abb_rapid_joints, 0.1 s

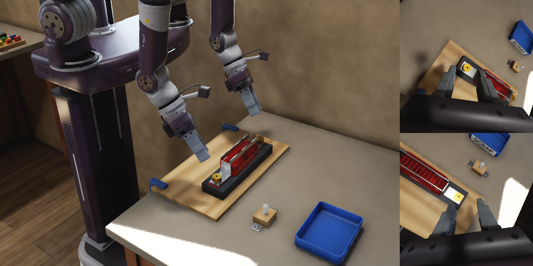R joints -15 19 59 110 1 -40 149, 390 -103 142, 53 13 -84, 63 -72 29, 43. L joints -4 0 81 98 0 -32 -149, 385 166 142, 54 -5 -84, 36 -89 28, 43. Torso joints 769. Base. Camera 901 -777 723, -52 67 -53, 80 59 -3
T_ROB_R: MoveAbsJ [-14.8,18.6,58.9,109.6,0.9,-40.5,148.6], vmax, fine, tool0;
T_ROB_R: g_MoveTo 43.0;
T_ROB_L: MoveAbsJ [-4.3,-0.1,81.0,98.2,-0.4,-32.2,-148.9], vmax, fine, tool0;
T_ROB_L: g_MoveTo 43.0;
Set_torso [768.9];
Set_base [0.0,0.0,0.0];

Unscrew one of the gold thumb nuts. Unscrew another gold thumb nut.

T_ROB_R: MoveAbsJ [-14.7,18.4,59.1,109.9,0.7,-40.9,148.6], vmax, fine, tool0;
T_ROB_L: MoveAbsJ [-4.6,-0.5,81.2,98.6,0.0,-32.6,-149.1], vmax, fine, tool0;
Set_base [5.9,4.6,-0.6];
